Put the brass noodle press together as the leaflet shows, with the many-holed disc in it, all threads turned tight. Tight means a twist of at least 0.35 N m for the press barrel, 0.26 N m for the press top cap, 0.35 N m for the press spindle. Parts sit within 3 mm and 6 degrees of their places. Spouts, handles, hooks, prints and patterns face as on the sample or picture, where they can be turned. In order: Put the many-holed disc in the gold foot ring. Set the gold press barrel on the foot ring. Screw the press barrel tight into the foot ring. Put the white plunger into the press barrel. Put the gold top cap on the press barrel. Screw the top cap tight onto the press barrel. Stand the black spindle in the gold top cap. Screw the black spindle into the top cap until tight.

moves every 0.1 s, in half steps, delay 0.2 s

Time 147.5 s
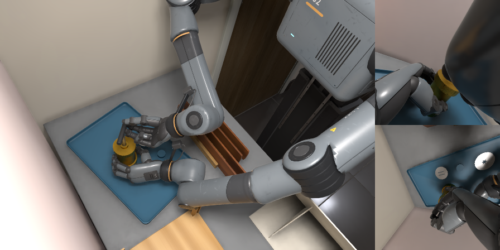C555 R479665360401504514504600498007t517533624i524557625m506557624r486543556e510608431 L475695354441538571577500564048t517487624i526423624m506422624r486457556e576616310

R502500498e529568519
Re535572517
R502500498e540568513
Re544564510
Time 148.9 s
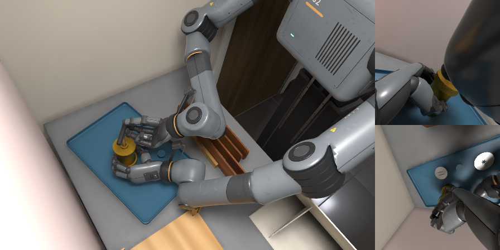C555 R478665360401504514504600498009t517532624i524558625m506558624r486543556e526635436 L475695354441538571577500564048t517487624i526423624m506422624r486457556e576616310

R510494500485498471500t500497500i500503500m500503500
R512486498474502459500t500492500i501510500m500509500r500498504
R512480498466508451500t500488500i501515500m500514500r500499505
R512474498460512452500t500484500i502517500m500517501r500499505
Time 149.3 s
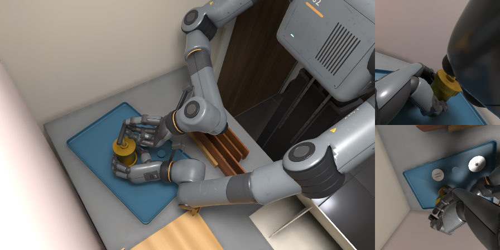C555 R480664360402515512515599493014t517529624i525560625m506560624r486543556e526635438 L475695354441538571577500564048t517487624i526423624m506422624r486457556e576616310

R512472498458514458500t500483500i502517500m500518501r500499505
R510472500455516462500t500482500i502517500m500518500r500499505e527524519
R506474502453518464500t500482500i502517500m500518500r500499504e533528517
R494482508457526462500t500484499i501516500m500517500
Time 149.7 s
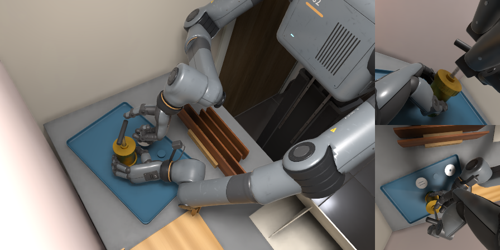C555 R483660359414551509545582463051t517513624i527580625m506580625r487541563e529638443 L475695354441538571577500564048t517487624i526423624m506422624r486457556e576616310

R481488513462532455500t500491499
R473494515464536451500m500505499
R469496517462538453500
R469498521458538454500
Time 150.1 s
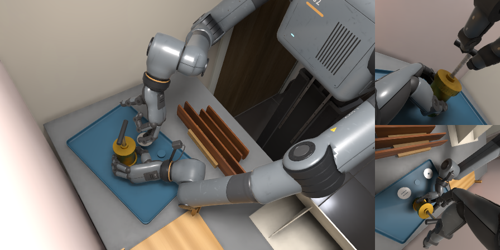C555 R482657361439579502554543428093t516492623i529602625m506602625r487540566e535644444 L475695354441538571577500564048t517487624i526423624m506422624r486457556e576616310

R471498521455536460500
R479500517467526473500
R488500512479516483500
R494500506490508494500e514508497
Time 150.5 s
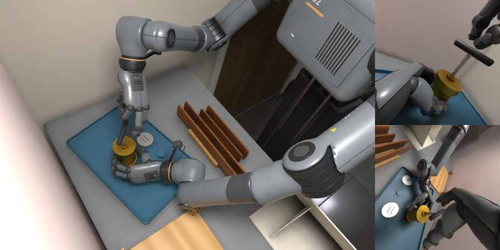C555 R477657364464593489541505409094t516492623i529602625m506602624r487540566e540647444 L475695354441538571577500564048t517487624i526423624m506422624r486457556e576616310

hold
hold
hold
Rt500499500i500501500m500494500
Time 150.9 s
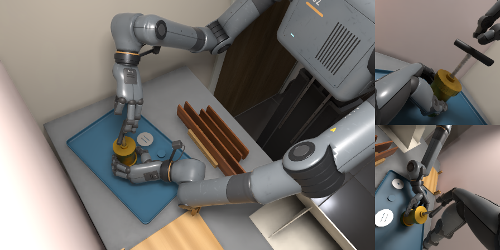C555 R476657366470594482534493406094t516492623i529602625m506602624r487540566e543649444 L475695354441538571577500564048t517487624i526423624m506422624r486457556e576616310

Rt500498499i500502499m500469493
Rt500497499i500503499m500449473
Rt501497499i501504499m500454456
hold
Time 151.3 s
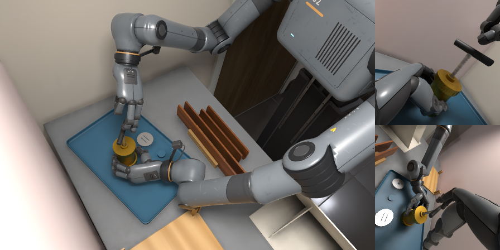C555 R476657366470594483534494406084t516490623i529601625m506580621r487540566e543649444 L475695354441538571577500564048t517487624i526423624m506422624r486457556e576616310

Rm500493482 Lt506458487
Rm500498493
Rt500499500m500500495
Rm500500496
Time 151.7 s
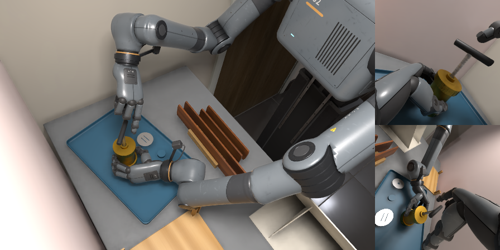C555 R476657366470594483534494406070t517488622i529605624m506544579r487540566e543649444 L475695354441538571577500564048t517487624i526423624m506422624r486457556e576616310

hold
hold
R498516490498500500500t500504501i499493501 L500500500
R497530480498500498500t500509502i499491501 L500502500
R495528472t499511501
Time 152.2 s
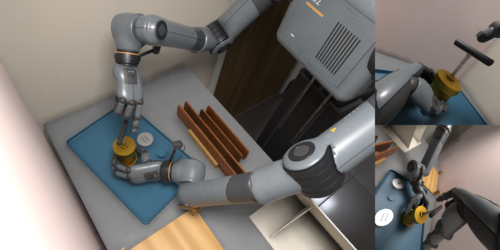C555 R476657366470594483534494406071t517487622i529605624m506544575r487540566e543649444 L475695354441538571577501564048t517487624i526423624m506422624r486457556e576616311

R489518468t500507501i500495500 L500504500
R477508471t500505500i500496500
R463502477t500504501i499494501
R454502492t500501500i500499500
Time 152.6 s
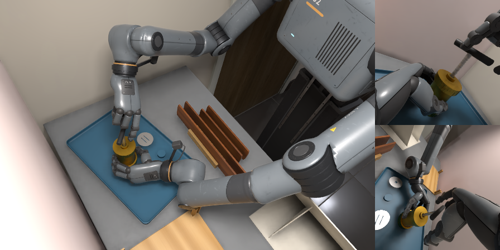C555 R474663360471594482534493406055t517498624i528595625m506544575r487540566e542648441 L475695354441537571577501564048t518487624i526423624m506422624r486457556e576617311

R452502510
R461502529
R472502541
R490502548
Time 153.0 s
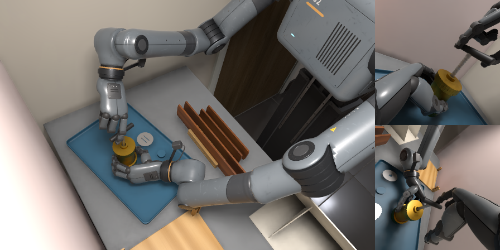C555 R464663359471594482534492406052t517500624i528594625m506544575r487540566e535643438 L475695354441537571577501564048t518487624i526423624m506422624r486457556e576617311

R510502546i500497501 Lt503458487
R527502539i500496501 L502504500
R539502527e535524519
R548502508i500496500
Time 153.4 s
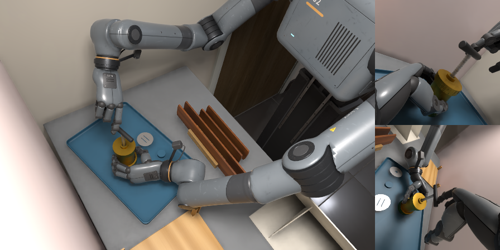C555 R464663369470594482534492406053t517500624i528595625m506544575r487540566e538646445 L475695354441537571577501564048t518487624i526423624m506422624r486457556e576617311

R548502488
R539502469
R528502459i500503500
R508500452
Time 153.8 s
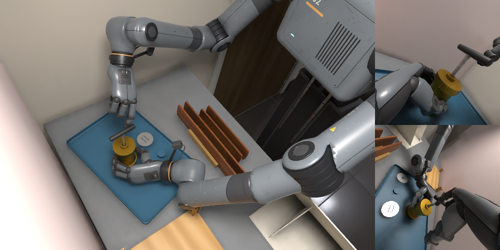C555 R473664369470594482534493406050t517500624i527588625m506544575r487540566e545650446 L475695354441537571577501564048t517487624i526423624m506422624r486457556e576617311

R490500452i501506500
R473500459i501506499
R459500472i501506499
R452502492
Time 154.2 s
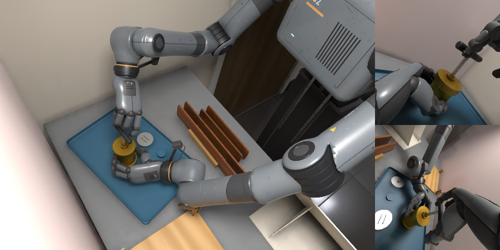C555 R475664361470594482534493406050t517500624i527589626m506544575r487540566e543649442 L475695354441537571577501564048t517487624i526423624m506422624r486457556e576617311

R452502510
R459502526
R471502539i500498500
R490502548
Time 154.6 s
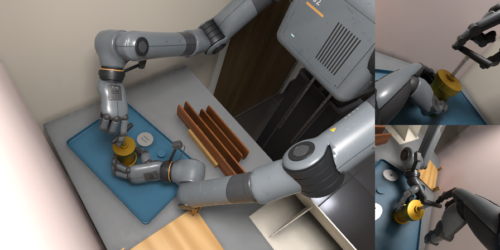C555 R466664358471594482535493406054t517500624i528596624m506544575r487540566e536644438 L475695354441537571577501564048t517487624i526423624m506422624r486457556e576617311

R508502548i500495501
R526502541e529520525
R539502529i500495501
R546504510
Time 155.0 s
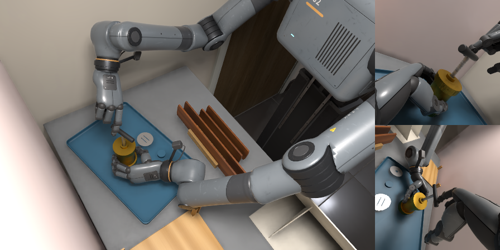C555 R463664367470594482534492406054t517500624i528596624m506544575r487540566e537645443 L475695354441537571577501564048t517487624i526423624m506422624r486457556e576617311

R546504490i500498500
R541502471
R528500459i500502500
R510502452i500504500
